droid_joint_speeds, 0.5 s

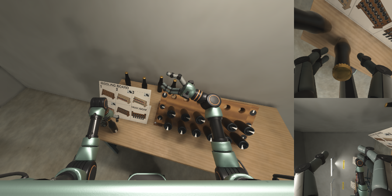R joints 7 14 104 104 -57 105, 552 -101 471, 46 87 17, 12 13 -98, 73, tips 0 -45 146, 12 45 147, -12 45 147. L joints 10 3 90 3 -99 105, 481 258 141, 2 1 -100, 26 -97 0, 72, tips 0 45 145, 12 -45 147, -12 -44 147. Torso joints 867. Base. Head 0 52. Camera 129 0 862, 62 0 -78, 0 -100 0

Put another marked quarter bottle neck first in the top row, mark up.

[0.00, 0.00, 0.00, 0.00, 0.00, 0.00, 0.42, 0.000, 0.000, 0.000, 0.000, 0.000, 0.000, 0.000, 0.000, 0.000, 0.02, -0.01, -0.18, -0.01, 0.11, 0.00, 0.76, 0.000, -0.032, 0.000, 0.000, 0.030, 0.000, 0.000, 0.031, 0.000, 0.000, 0.000, 0.000, 0.000, 0.00, 0.00]
